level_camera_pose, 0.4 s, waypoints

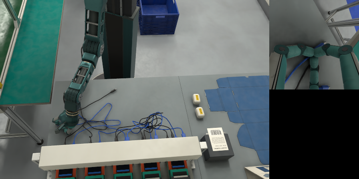R -333 1081 435, -53 85 2, -40 -27 87, 3, tips 0 -8 136, 6 3 136, -12 7 136. Base. Camera 1086, 4 85 52, 100 -4 0
R417770359447585502460473587003t500500500i500500500m500500500 B500500500

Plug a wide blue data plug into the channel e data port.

R411767358447585501460474588000t500507495i492496494m509495494
